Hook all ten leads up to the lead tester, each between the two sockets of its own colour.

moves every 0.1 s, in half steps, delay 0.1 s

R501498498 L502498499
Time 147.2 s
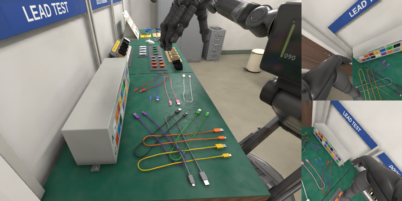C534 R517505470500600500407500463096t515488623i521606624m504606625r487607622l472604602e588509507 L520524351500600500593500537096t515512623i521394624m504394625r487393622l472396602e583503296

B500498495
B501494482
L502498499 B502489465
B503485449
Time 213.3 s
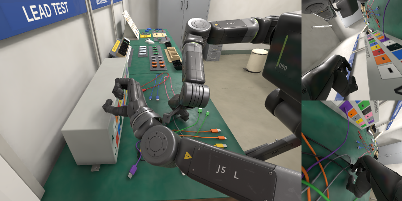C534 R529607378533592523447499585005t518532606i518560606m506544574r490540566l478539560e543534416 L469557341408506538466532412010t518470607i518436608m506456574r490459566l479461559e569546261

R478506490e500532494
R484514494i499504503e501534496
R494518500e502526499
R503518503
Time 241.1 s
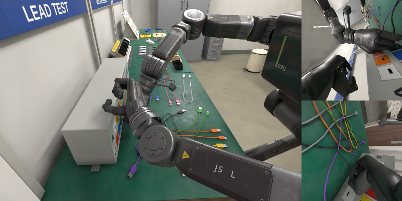C534 R477600362443581518503524403000t518542607i519553608m506546560r490544554l477543549e543529437 L469557342408506539465532412010t518470607i518436608m506456574r490459566l479461559e569546261

hold
Ri504484489m500500502
R502496501l500500501
Rr500499500
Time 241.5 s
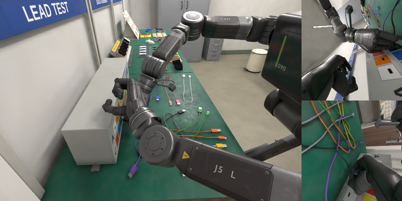C534 R477600361444582513503518402000t518541607i519553608m506546561r490544555l478542550e543530440 L469557342408506539465532412010t518470607i518436608m506456574r490459566l479461559e569546261

hold
hold
R502498501494500500500
R502500499487500500500
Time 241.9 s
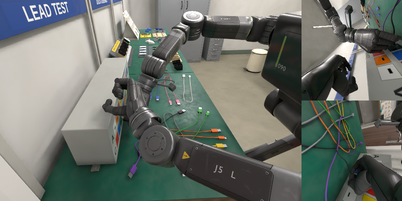C534 R477600362444582513503518402000t518541607i519553608m506546562r490543555l478542551e544530440 L469557342408506539465532412010t518470607i518436608m506456574r490459566l479461559e569546261

R502502499483500499500
R502504499483500499500
R502502499485500500500
R502500499490500501500
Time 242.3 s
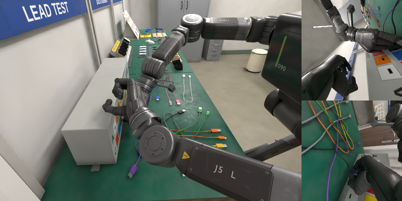C534 R477600361444583505504508400000t518541607i519553608m506546562r490543555l478542551e544533443 L469557342408506539465532412010t518470607i518436608m506456574r490459566l479461559e569546261

R500500500
R498498501
R496498501498500501500
R494498502
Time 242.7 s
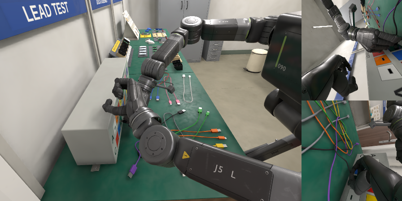C534 R477601360444583501504504400000t518541607i519553608m506546562r490543555l478542551e544535444 L469557342408506539465532412010t518470607i518436608m506456574r490459566l479461559e569546261

Rt502518487i504482487
Rt503521485i505480485
Rt504523482i506478482
Rt504526479i506476479
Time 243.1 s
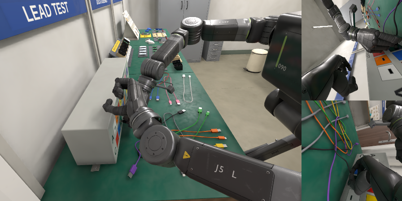C534 R477601360444583500504503400000t518541607i519553608m506546562r490543555l478542551e544536444 L469557342408506539465532412010t518470607i518436608m506456574r490459566l479461559e569546261

Rt505528475i507474476
Rt506530472i508472473
hold
R497496503
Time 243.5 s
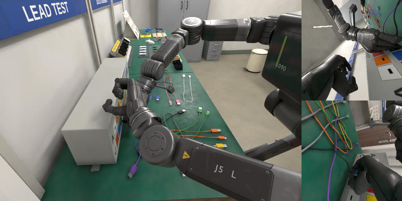C534 R477601360444583500503503400000t518542607i519553608m506546562r490543555l478542551e544536444 L469557342408506539465532412010t518470607i518436608m506456574r490459566l479461559e569546261

hold
hold
hold
hold
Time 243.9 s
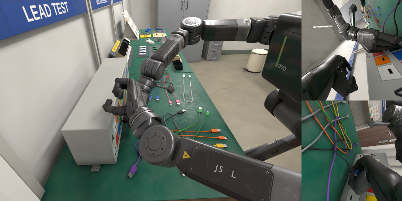C534 R477601360444583500504503400000t518542607i519553608m506546562r490543555l478542551e544536444 L469557342408506539465532412010t518470607i518436608m506456574r490459566l479461559e569546261

hold
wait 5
R501498504
R505498503e499490498
R506498498506500500500
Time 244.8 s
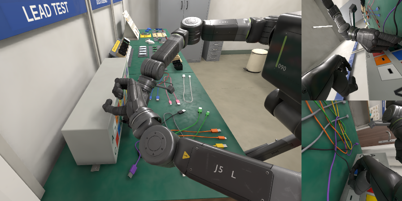C534 R477601360444583501503503400000t518542607i519553608m506546562r490543555l478542551e544536444 L469557342408506539465532412010t518470607i518436608m506456574r490459566l479461559e569546261

R506496492513500500500t505528474i507473475
R504496493515500500500t504525478i506475479m500500499r500501499l501500499
R501496496513500500500t503522483i505478483m500500498r500501498l500501498
R498496501498500501500t502518487i504481487
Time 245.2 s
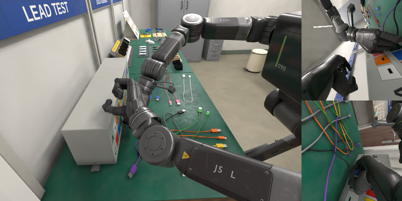C534 R477601359444583507503510401000t518542607i519553608m506546562r490543555l478542550e544533441 L469557342408506539465532412010t518470607i518436608m506456574r490459566l479461559e569546261

R499496502481500499500t502516489i503484489l501500500
R498498507468500499500t502516488m500500501r500500501l501499501
R495496506462500499500t502518487i504482487
R494496508462500499500t503521484i504480484m500500502
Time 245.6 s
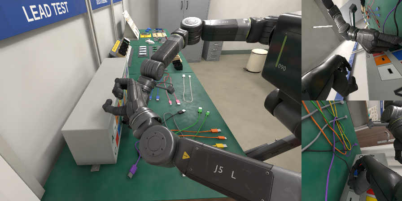C534 R477600359444583496504497400000t518541608i519552609m506546561r490544554l478542550e544536444 L469557342408506539465532412010t518470607i518436608m506456574r490459566l479461559e569546261

R493494511468500499500t503524481i505477481l500500501
R490494514480500502500t504526478i506475478
R487494512494500502500t505528475i507474475
R484494509511500501500t506530471i508472472
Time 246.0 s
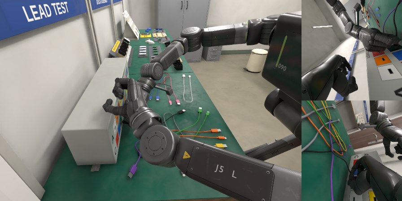C534 R476600359445581481504479402000t518541607i519552608m506546562r490544555l478542550e547547450 L469557342408506539465532412010t518470607i518436608m506456574r490459566l479461559e569546261

R481494506526500503500t505530472i507472473e483454465
R480494504534502502500
R476492505535502504500t505529473
R476492509522502504500t505529474
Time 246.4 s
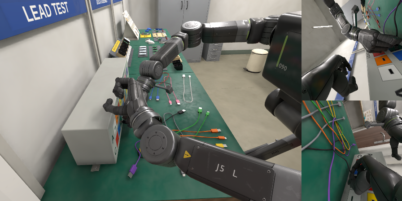C534 R476600360445584494505496400000t518543606i519554607m506546563r490544555l478542551e545540446 L469557342408506539465532412010t518470607i518436608m506456574r490459566l479461559e569546261

R477492513i507471475
R477490513
R478490509
R477492507
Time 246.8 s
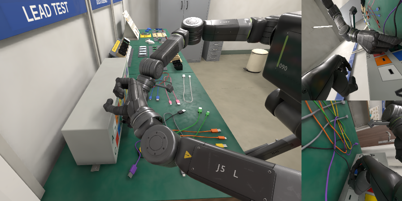C534 R476600360445583500505503400000t518543606i519554607m506546563r490544555l478542551e544536443 L470557342408506539465532412010t518470607i518436608m506456574r490459566l479461559e569546261

R477496507
hold
hold
hold
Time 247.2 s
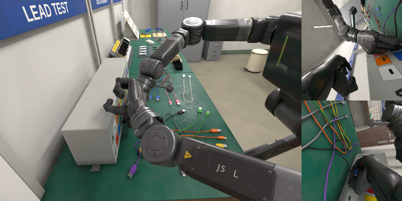C534 R476600360445583500505503400000t518543606i519554607m506546563r490544555l478542551e544536443 L470557342408506539465532412010t518470607i518436608m506456574r490459566l479461559e569546261

R482496510 L482500495
R486496510 L469498488
R493496511 L465498490
R497496511 L473498494
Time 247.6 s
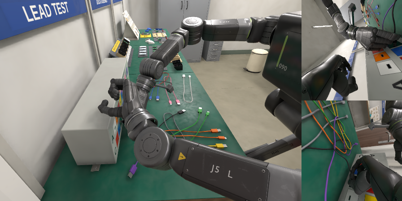C534 R476600360444583500505503400000t518543606i519554607m506546563r490544555l478542551e544536443 L466557340408506539465532412010t518470607i518436608m506456574r490459566l479461559e567545262

R501496510 L486498496
R504496507
R505494503506498500500
R504496501511494501500i508470474
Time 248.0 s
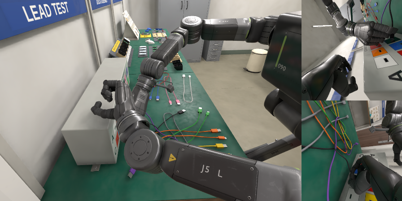C534 R477600361444583500504503400000t518544607i519554608m506546563r490544555l478542551e544535444 L463557339408506539465532412010t518470607i518436608m506456574r490459566l479461559e566544264

R504496499515492500500t505525476i507472476
R504498501515492500500t504523480i506474480m500500499
R506498500515492500500t503519484i505477484m500500498r499501499l500500499
R506500500515492500500t502516488i504481488
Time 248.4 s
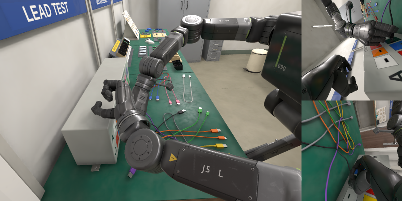C534 R477600361444583505509513401000t518543607i519554608m506546562r490544555l478542550e544534442 L463557339408506539465532412010t518470607i518436608m506456574r490459566l479461559e566544264

R504500501515492500500t502515489i504482489
R504500501515492500500m500500501r500499500l501500500
R504498501513492500500t502516488l501500501
R504498501513492500500i504483488r500499501e498490480
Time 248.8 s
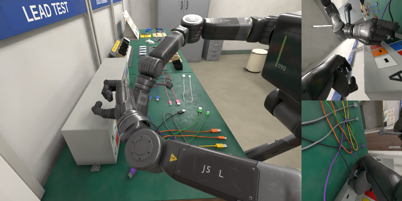C534 R478600361444582511515523404000t518541608i519553609m506546561r490544555l478542550e543533439 L463557339408506539465532412010t518470607i518436608m506456574r490459566l479461559e566544264

R504498501513492500500
R504498499513492500500
R504500501
Rm500499501
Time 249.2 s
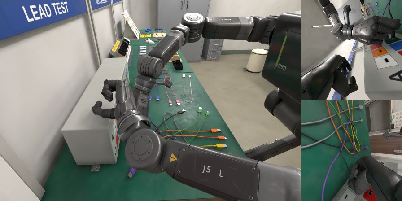C534 R478601361443581514520531407000t518541608i519553609m506546562r490543556l478542551e543531435 L463557339408506539465532412010t518470607i518436608m506456574r490459566l479461559e566544264

R499498502
R494498502
hold
R496498501
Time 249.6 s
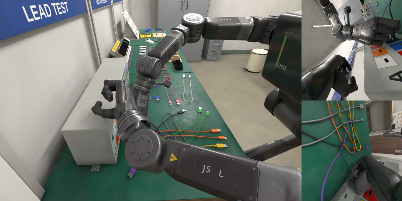C534 R477601361443581515520531407000t518541608i519553609m506545562r490543556l478542551e543531434 L463557339408506539465532412010t518470607i518436608m506456574r490459566l479461559e566544264

hold
hold
Rt503520485i505481485
Rt504523482i506478482
